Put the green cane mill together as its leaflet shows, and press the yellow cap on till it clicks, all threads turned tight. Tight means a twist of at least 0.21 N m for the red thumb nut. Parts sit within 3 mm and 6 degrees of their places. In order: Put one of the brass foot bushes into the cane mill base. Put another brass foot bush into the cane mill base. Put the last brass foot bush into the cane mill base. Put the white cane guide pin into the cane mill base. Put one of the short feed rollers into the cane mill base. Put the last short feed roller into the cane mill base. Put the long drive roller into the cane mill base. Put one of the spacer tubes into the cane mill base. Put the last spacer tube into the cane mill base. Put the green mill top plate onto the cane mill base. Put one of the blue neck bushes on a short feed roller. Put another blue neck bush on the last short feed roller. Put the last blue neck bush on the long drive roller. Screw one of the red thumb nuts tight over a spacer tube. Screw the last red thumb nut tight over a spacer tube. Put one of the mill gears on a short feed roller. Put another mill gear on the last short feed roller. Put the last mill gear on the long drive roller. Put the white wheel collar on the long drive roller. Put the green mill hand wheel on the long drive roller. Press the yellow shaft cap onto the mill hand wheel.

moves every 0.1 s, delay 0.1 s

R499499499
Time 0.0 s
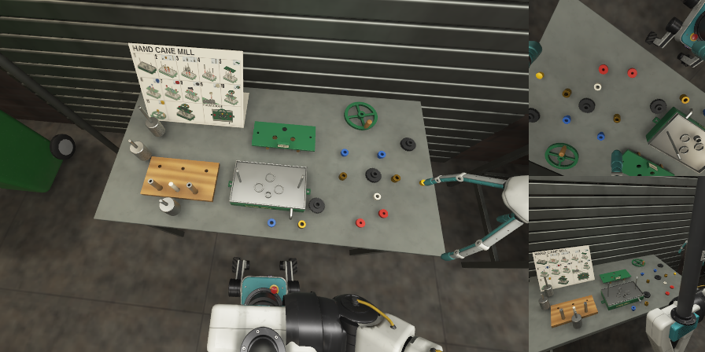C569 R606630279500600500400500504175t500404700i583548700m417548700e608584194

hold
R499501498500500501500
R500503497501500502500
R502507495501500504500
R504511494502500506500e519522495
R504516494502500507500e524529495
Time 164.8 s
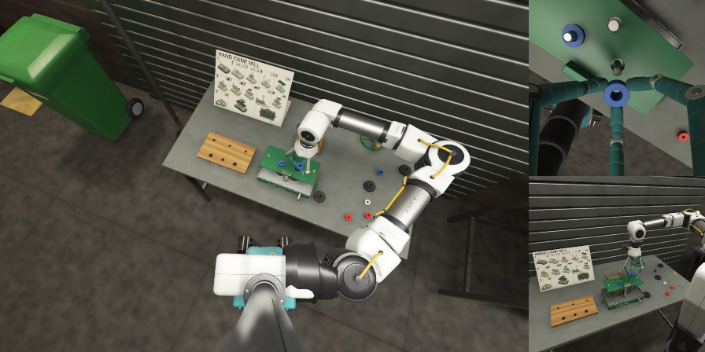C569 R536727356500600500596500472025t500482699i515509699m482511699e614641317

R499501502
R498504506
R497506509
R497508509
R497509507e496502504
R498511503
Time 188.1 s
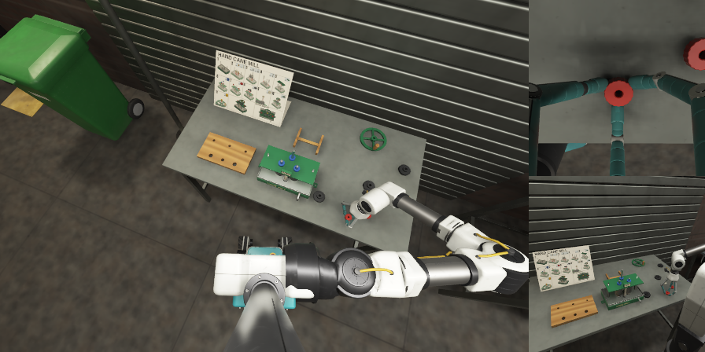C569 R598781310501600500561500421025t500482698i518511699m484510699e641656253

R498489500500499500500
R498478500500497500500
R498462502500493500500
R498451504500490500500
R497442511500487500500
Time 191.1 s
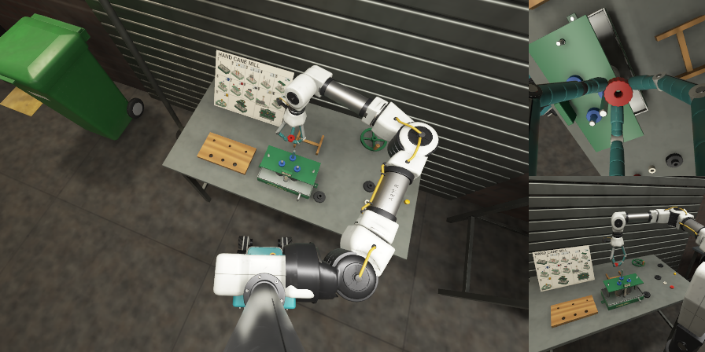C569 R524719383500600500597500525025t500482699i518511699m484510699e597640331

R449522475500485501500
R461533477500486500500
R477537484500489500500
R487533490500491500500
R495521496
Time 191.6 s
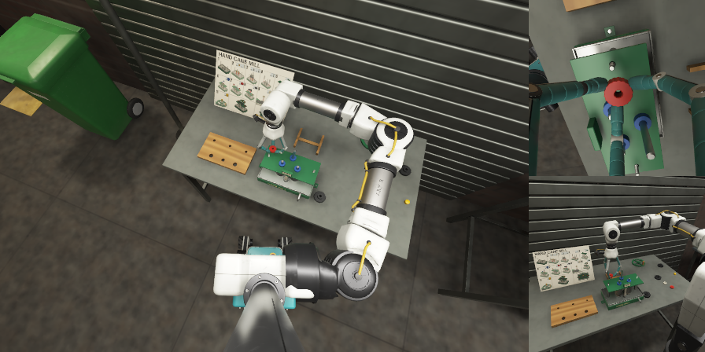C569 R507730375500600500590500544025t500482699i518511699m484510699e587644337

R498510498
hold
hold
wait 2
R497500499
R495501499t500513496i479489492m520486491
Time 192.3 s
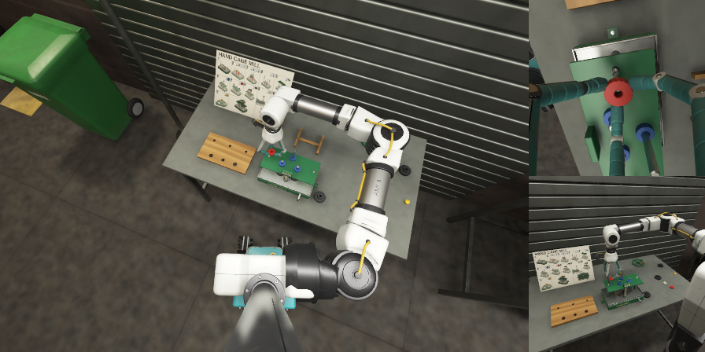C569 R506734375500600500589500547025t500482699i518511699m484510699e586647338

R494503500
R493503500
R494504500
R493503500501500500500
R494504500
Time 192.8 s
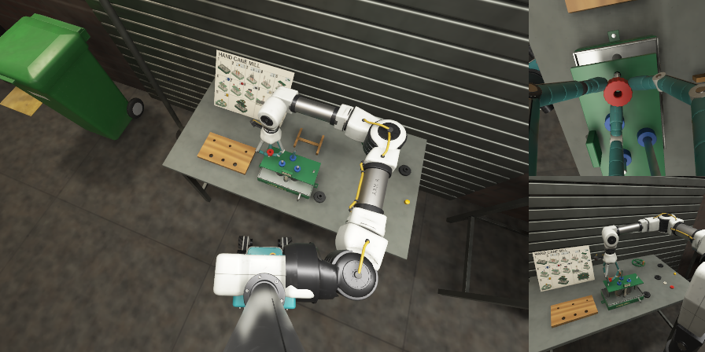C569 R505735375500600500589500546025t500482699i517511699m483509699e584648339

R495504500
R497505499m521488491
R498506499
R499506499
R499507499
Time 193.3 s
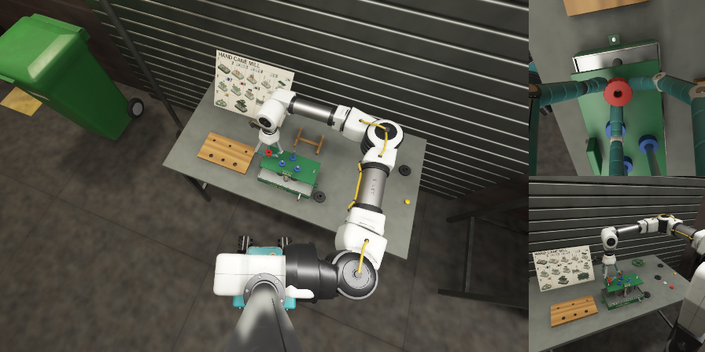C569 R503737376500600501589500546025t500482699i517511699m483509699e583649339

R499506499
R498507499
R498506499
R498506499
hold
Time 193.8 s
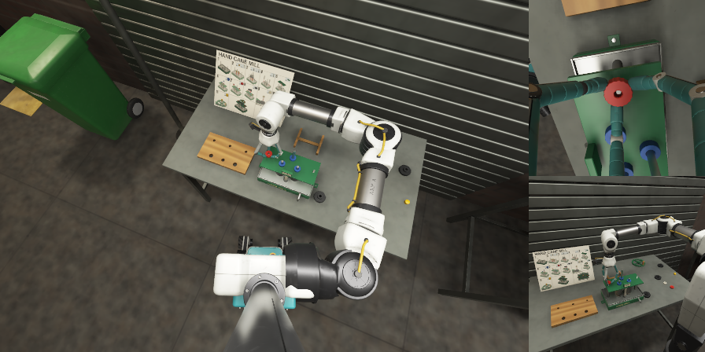C569 R503741376500600500589500546025t500482699i517511699m483510699e582651339

hold
hold
R498499498500521500500t500516495i477485490m525486489e500497500
R498499498500543500500t500518494i474484489m528484488
R498499499500561501500m527483487
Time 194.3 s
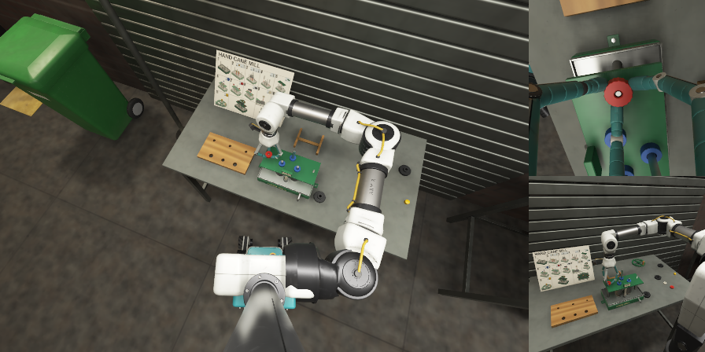C569 R503742376500600501590500543025t500482699i518511699m484510699e582651339

R498499499500567501500i471486488m526482488
R498499499500569501500
R498499499500570500500
R498499498500570500500e500498500
R498499498500570500500
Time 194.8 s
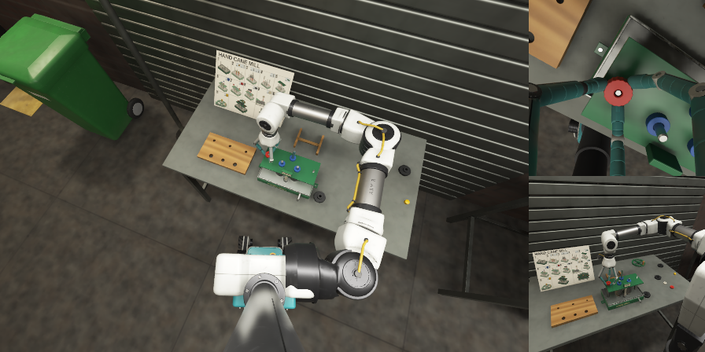C569 R503742376500600501590501456025t500482699i518509699m485510699e582651339

R499499498500570500500
R499499498500570500500t500519494i471488489m524482489
R499499498500570500500
R498499498500570500500
R498499498500570500500e500498500
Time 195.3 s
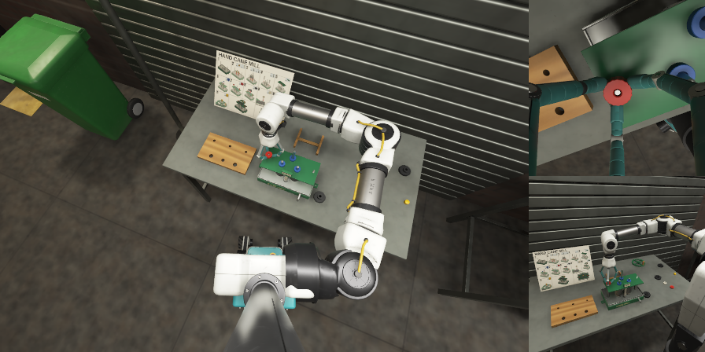C569 R503742376500600501513501401025t500481699i518509699m485509699e582651339

R498499497500570500500
R498499497500569501500
R498499497500569501500
R498499497500570501500
R498499498499570501500
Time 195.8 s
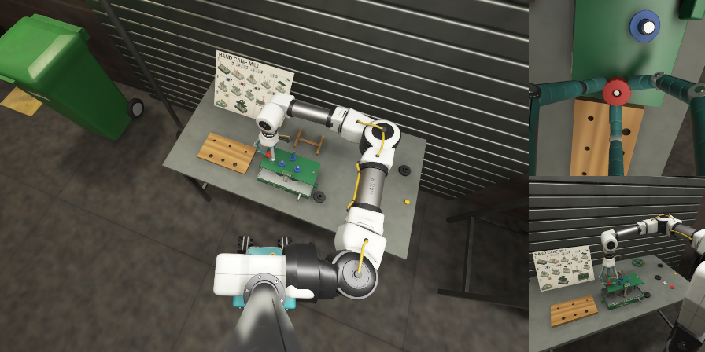C569 R503742376500600501425501434025t500481699i517509698m484508699e582650339

R498499498499570500500e500498500
R498499498499566500500i474488489m527486488
R497499498500548500500
hold
hold
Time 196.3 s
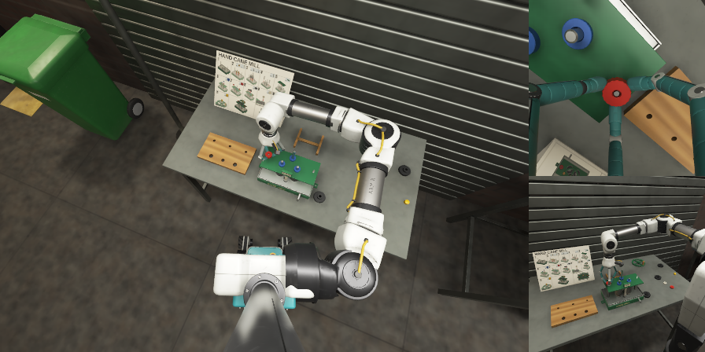C569 R503742376500600500402500520025t500481699i516510698m483508699e581649340

Rt500521493i475487489m528485488
hold
hold
R499499499500500500500
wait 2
Ri475486489m528486488
R498499498t500513496i485491494m517491493
Rt500502499i497498499m503498499
Rt500499500i500501500m499500500
Rt500499500i501501500m499501500
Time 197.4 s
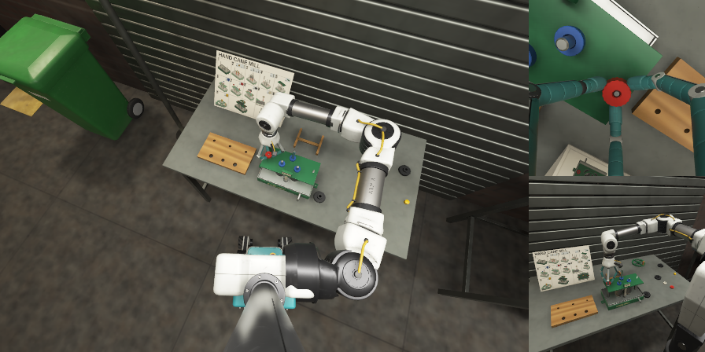C569 R503742376500600500404500529027t500480699i517510698m482508699e581649340

R498498498499491500500t500499500i502501500m499501500
R498498498499470500500t500498500i502501500m499501500
R498499499499448500500t500496500i503502500m498502500
R499499499500434500500i502501500m498502500
R499499499500428500500
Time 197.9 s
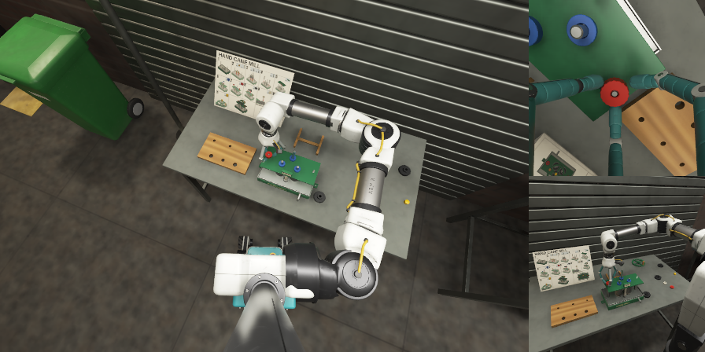C569 R503742376500600499400500494035t500475699i520512699m479510699e581650340

R499499499500427500500i501501500m499502500
R499499499500426500500i502501501
R499499499500426500500e500500500
R499499499500426500500t500499500
R499499499500426500500
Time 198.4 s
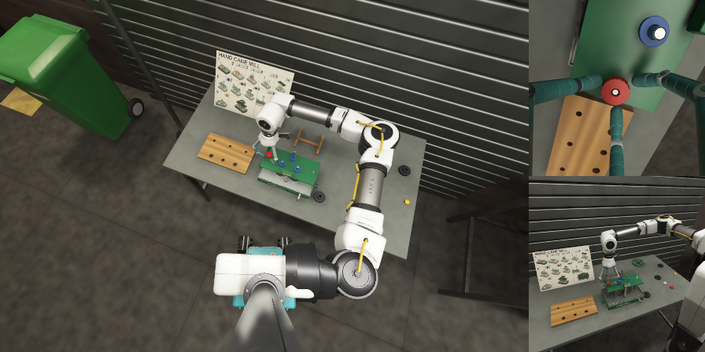C569 R503743376500600499454500411039t500474699i522513699m477513699e582651340

R499499499500426500500
R499499499500426500500
R499499499500426500500
R499499499500426501500
R499499499500426501500e503500499
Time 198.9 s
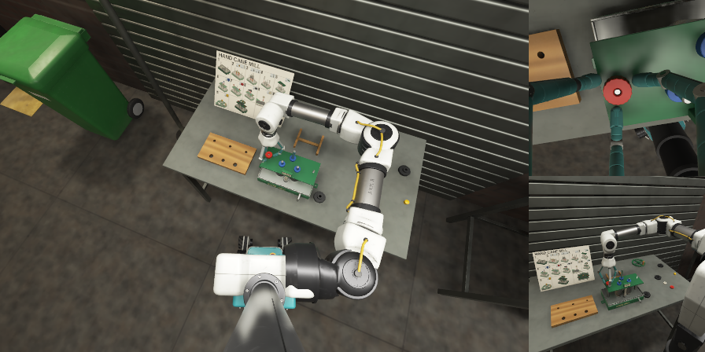C569 R503743376501600500554499416039t500473699i523513700m477513699e582652340

R499499499500426500500
R499499499501426500500
R499498499500426500500
R499498499500426500500
R500499499500426500500
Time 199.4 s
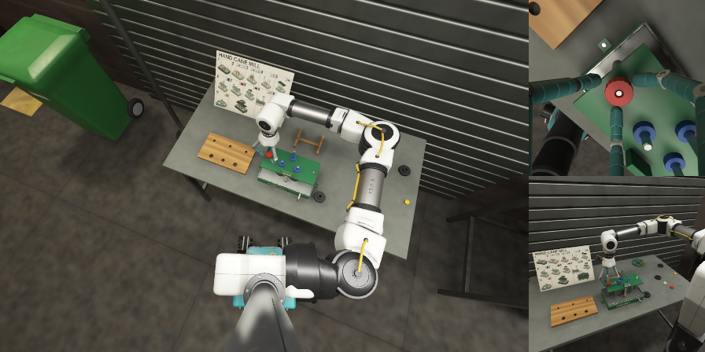C569 R503742376500600500600500505039t500473699i523513700m477513699e582651340

R499499499500426500500
R499499498500426500500
R499499498500426500500e503499499
R499499499500426500500
R499499499500426500500
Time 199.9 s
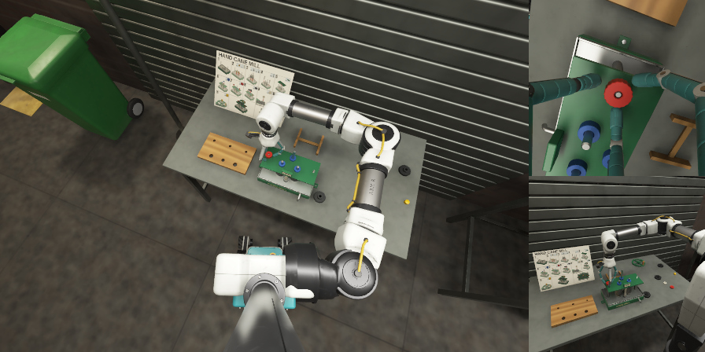C569 R503742376500600500546500589039t500473699i523513700m477513699e582652339

R499498500500426500500
R499499499500426500500
R499499499500426500500e502501499
R499499499500435500500t500504500i496498500m504498500
R499499499500457500500
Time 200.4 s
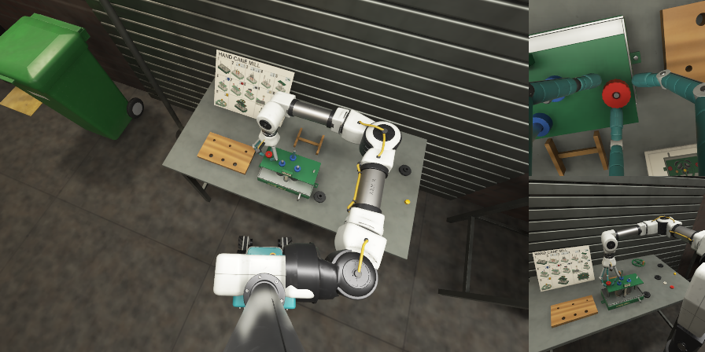C569 R503741376499600500446500584039t500473699i523513700m477513699e583652339

R499500499500478500500t500504500i496497500m504498500
Rt500504500i496497500m500501500
R499499499500506500500t500504500i496498500m500501500
R499499499500528499500t500501500i499500500m501500500
R499499499500549499500t500506498i491495497m510494497
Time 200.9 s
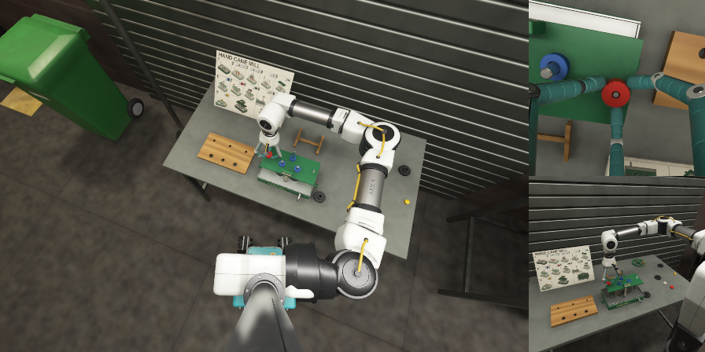C569 R503742376499600500428500569030t500479700i517510700m480512700e583652339

R498500499500562499500t500512496i484491494m518489494
R499499499500567500500t500515495i480489492m520488493e500500500
R499499498500569500500m518488493
R499499498500569500500t500513496i481491493
R499499498500569500500
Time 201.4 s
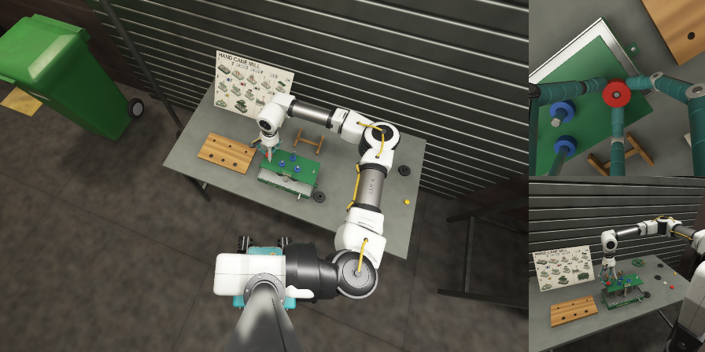C569 R503743376500600500506500600025t500481698i516508699m483511699e582652339

R499499498500569500500t500513496i479490492m519486493e500499500
R499499498500569500500t500516495i476488490m521485491
R499499498500569500500t500518494i474486489m524483490
R498499497500569500500t500519493i472486488m525483489
R498499497500569500500
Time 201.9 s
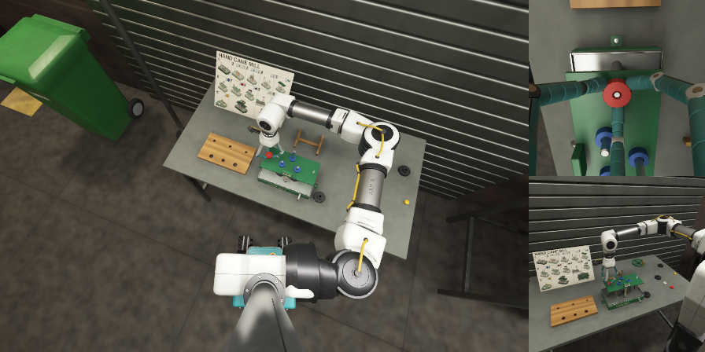C569 R503743376500600500586500551025t500482698i516508699m483511699e582652339

R498499497500569500500m524482489
R498499497500570500500e498498501
R498499497500570500500
R498499497500569500500
R498498497500569500500
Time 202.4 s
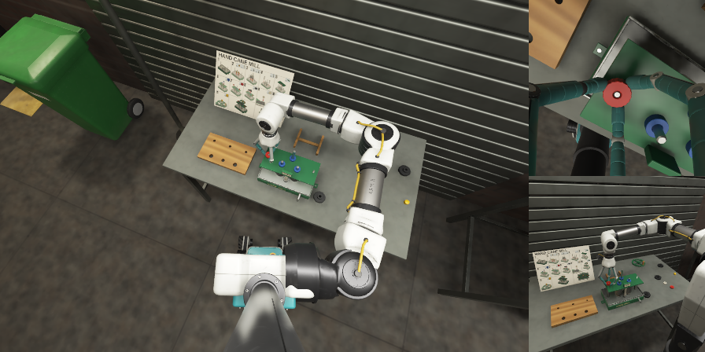C569 R503743376500600500590500457025t500482698i517508699m484511699e582651339

R498499497500569500500
R497499497500569500500
R497499497500569500500i471488488m523483490
R497499498500569500500e500498500
R497499498500569500500
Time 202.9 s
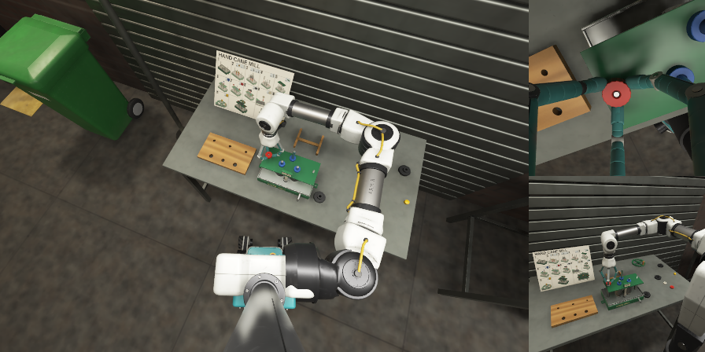C569 R503743376501600500515500401025t500481698i516508699m484510699e582652339

R497498498500569500500
R497499498500569500500
R497499498500569500500
R497499498500569500500
R497499498500569500500
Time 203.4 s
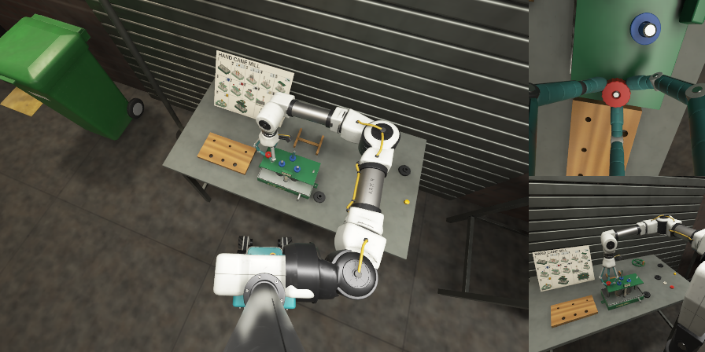C569 R503743376501600499426500432025t500481698i516508699m483510699e581651340

R497499499500569500500
R497499499500569500500e502497499
R497499499501561500500
R498499499501541500500
R498499499500521500500t501517495i476489490m522486491
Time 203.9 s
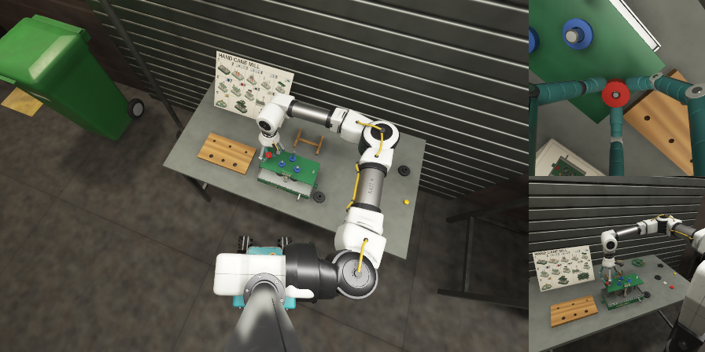C569 R503744376500600500402500519025t500481698i515508699m482509699e581651340

Rt501519494i474487489m525485490
Rm526485489
Rt501515496i480490492m519488493
Rt501512496i483492493m516490494
Rt500505499i493497498m507496498
Rt500500499i500501500m500501500
R499498499501500500500t500499500i501501500m499501500
R499498500501498500500t500499500i501501500m499501500
R499498500501481500500t500499500i502501500m499501500
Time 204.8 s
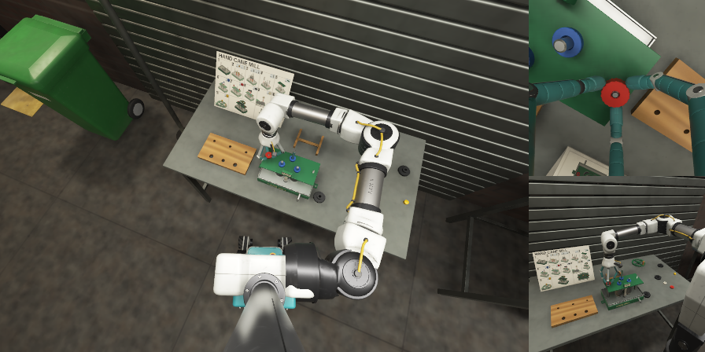C569 R503744376500600499405500530029t500478698i517509699m481510699e581651340

R499498500501458500500t500498500i502502500m498501500
R499498500501440500500t500498500
R500499499500430500500t500498500i501501500
R500499499500427500500i501500500
R500499499500426500500i503502500m499501500
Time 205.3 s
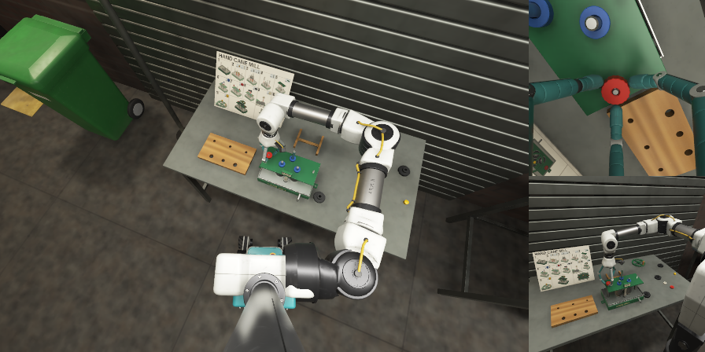C569 R503744376499600500403499475034t500475699i519511699m479512699e582652340

R499499499501426500500i503502500e500501500
R499499499501426500500t500499501m499501500
R498499499501426500500
R499499499500426500500
R499499499500426500500
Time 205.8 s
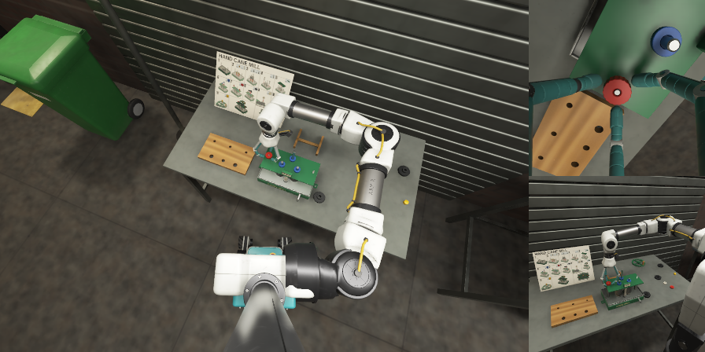C569 R503744376499600500473500404039t500474699i522513699m477513699e582653339

R499499499500426500500
R499499499500426500500e500500500
R499499499501426500500
R499499499501426500500
R499499499500426500500
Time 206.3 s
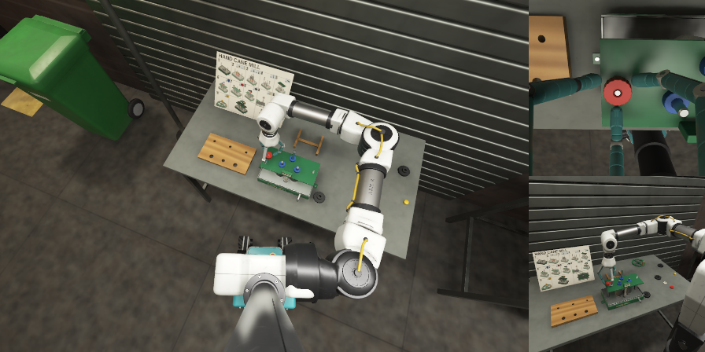C569 R503744376500600499570500429039t500474700i522513699m477513699e582653340

R499499499500427500500
R498499499500427500500
R499499499500426500500e500500500
R499499499500426500500
R499499499500426500500
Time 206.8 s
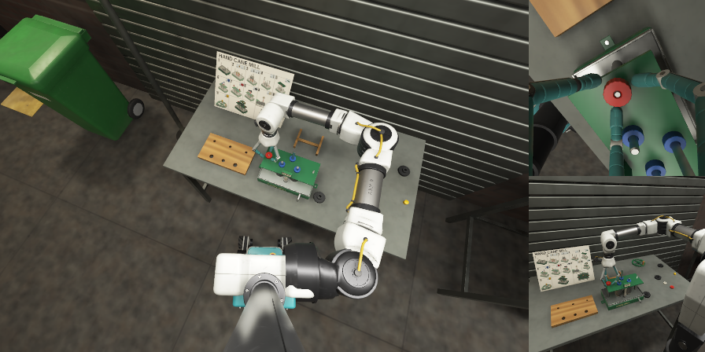C569 R503744376500600499597500524039t500474700i522513699m477513699e582653340

R499499499500426500500
R499499498500426500500
R499499498500426500500
R499499499500426500500e500500500
R499499499500426500500
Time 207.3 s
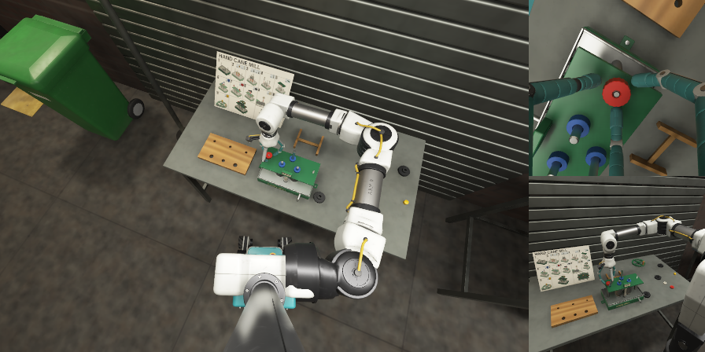C569 R503744376500600500528500596039t500474700i522513699m477513699e582654340

R499499499500426500500
R499499499500428500500t500502500i499500500m501500500
R499499499500445500500t500505500i496498500m504498500
R499499499500468500500t500505500
Rt500505500i496498500m504498500
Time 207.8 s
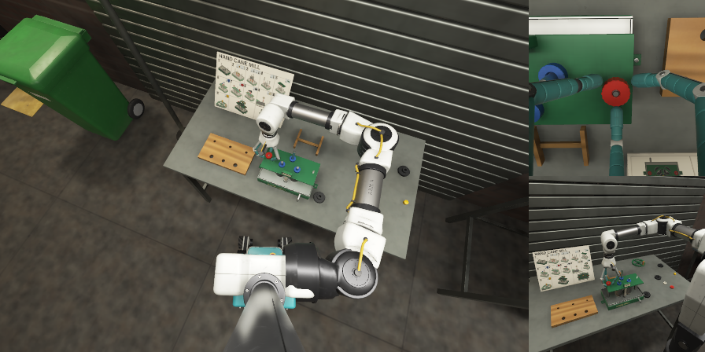C569 R503745376500600500434500575036t500476700i521512699m478512699e582654340

R499499499500498500500t500501500i496498500m504498500
R499499499500517500500t500502499i498499499m502499499
R499499499500538500500t500511497i489493496m512493496e501499500
R499499499500556500500t500518494i481489492m520488492
R498499499500565499500t500520493i477488491m522485491
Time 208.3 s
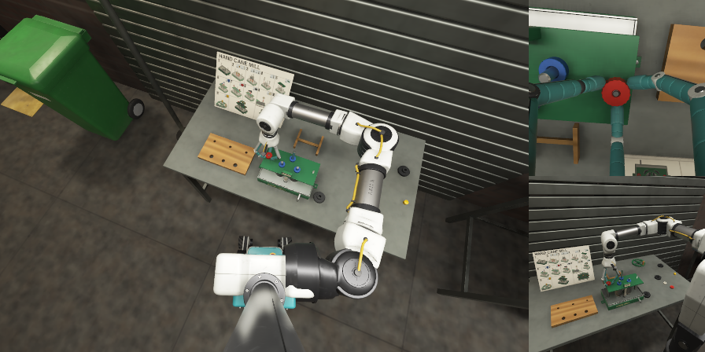C569 R503744376500600500438500578027t500479699i517509699m483511699e582654339

R498498499500568500500t500515495i482491493m516488493
R498498499500569500500t500514496i482491494
R498498499501569500500
R499498499500570500500m517487493e500498500
R498499499500570500500
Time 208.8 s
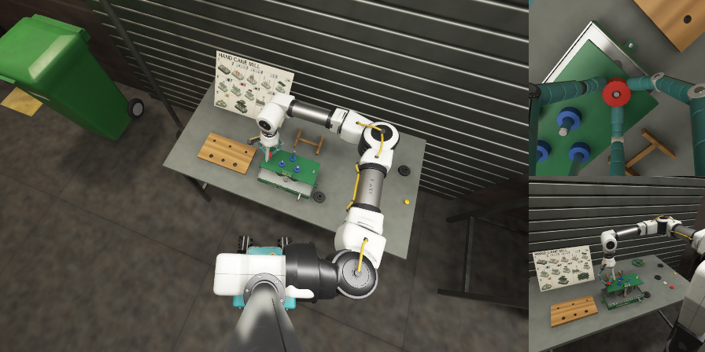C569 R503743376500600500526500597025t500481699i516509698m483511699e582653340

R499499499500569500500
R498499499500569500500
R499498499500569500500t500515495i481490493m518486492
R498498499500569500500
R498498499500569500500t500517494i478488491m521484491
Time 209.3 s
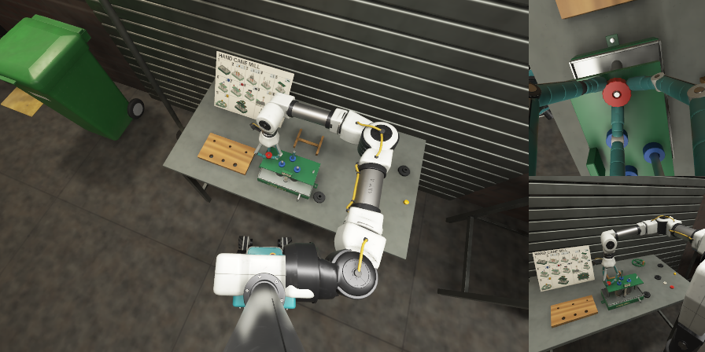C569 R503744376500600499595500532025t500481699i516510699m483511699e582653340

R498499498500569499500t500518494i477487490m522483490
R498499498500569500500t500519493i474485489m525481488e500499500
R498498498500569500500
R498498498500569500500
R498498499500570500500i474486489m524482489
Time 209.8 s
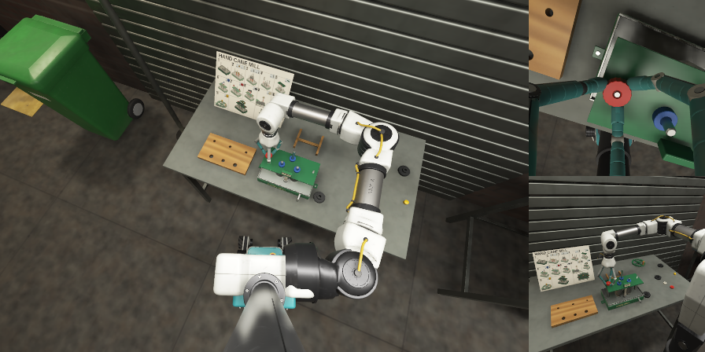C569 R503744376500600499580500440025t500482698i516510698m484511699e582653339

R498498499500570500500
R498498499500569500500e500499500
R498498499500569500500
R498498499500569500500
R498498499500569500500
